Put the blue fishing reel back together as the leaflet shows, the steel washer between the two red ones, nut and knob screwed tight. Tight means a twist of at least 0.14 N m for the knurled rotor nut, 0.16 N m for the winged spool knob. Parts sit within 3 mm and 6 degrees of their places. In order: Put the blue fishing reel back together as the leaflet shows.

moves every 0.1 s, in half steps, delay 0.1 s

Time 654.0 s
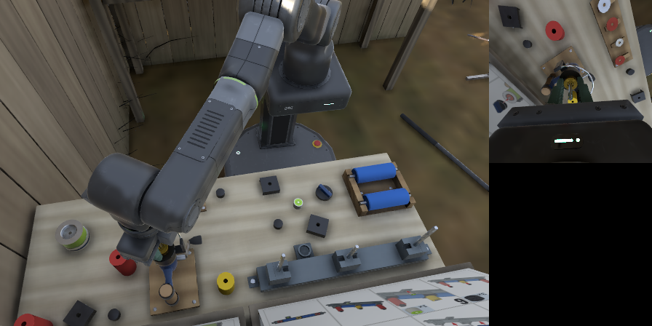C556 R461648308499600501528500596026e513571383

R504498500500604500500
R502498500498604500500
R502498500498604500500
R502498500498604500500
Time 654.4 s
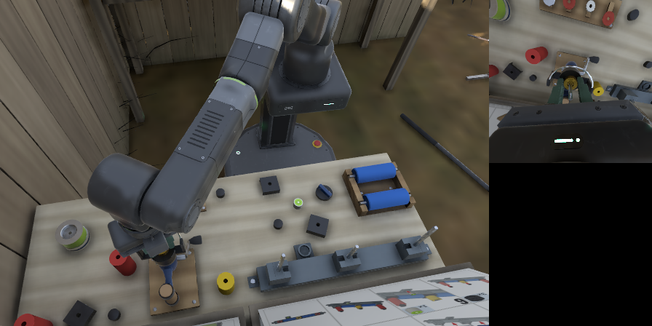C556 R462648308500600501592500538026e513571383

R502498500498604502500
R502498500498604502500
R502498500498604502500
R502498500498604500500
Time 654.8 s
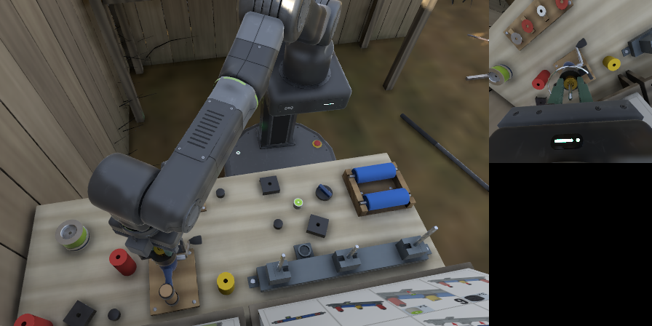C556 R462648308500600501595501470026e513571383

R500498500498604500500
R500498500500606502500
R500498500498606502500
R500498500498604502500
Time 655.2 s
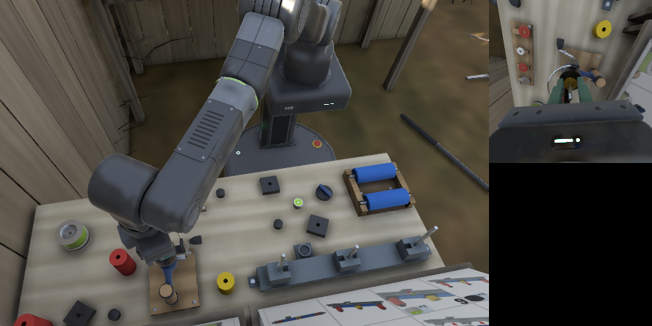C556 R462649308500600501536501407026e513571383

R500498502498604500500
R500498502498604500500
R500498502500604502500
R500498502500604502500
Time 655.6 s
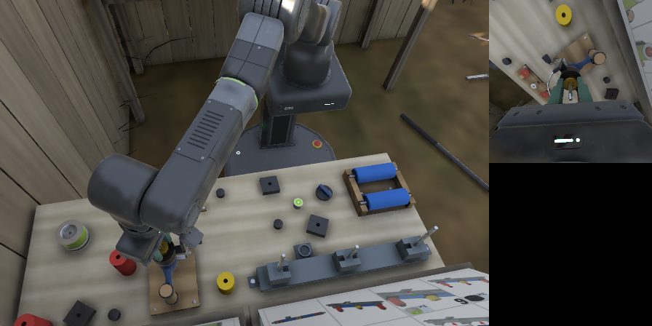C556 R462649308500600501457501410026e513571383

R500498502498604502500
R500498502498604502500
R502498502498600502500
R502498502500580502500
